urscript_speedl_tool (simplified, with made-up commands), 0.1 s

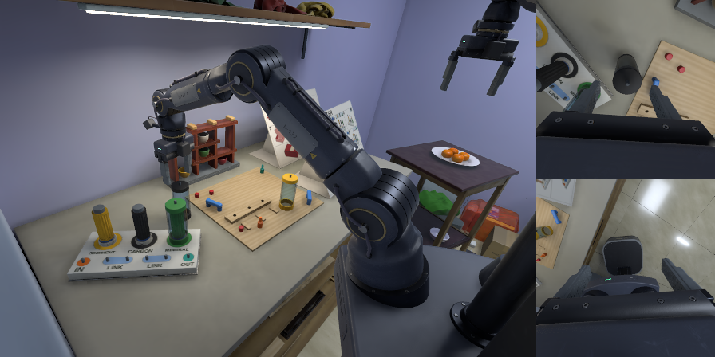R 541 117 750, 0 100 0, 99 0 -13, 110. L -241 437 736, 1 100 0, 48 -1 88, 77. Base. Camera 603, 4 50 86, 100 -8 0

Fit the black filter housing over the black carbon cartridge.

right: speedl(in_tool([0.000, 0.000, 0.000, 0.00, 0.00, 0.00]), a=5)
right: rq_move(0)
left: speedl(in_tool([0.000, 0.000, 0.000, 0.00, 0.00, -0.64]), a=5)
left: rq_move(77)
set_base([0.000, 0.000, 0.00])
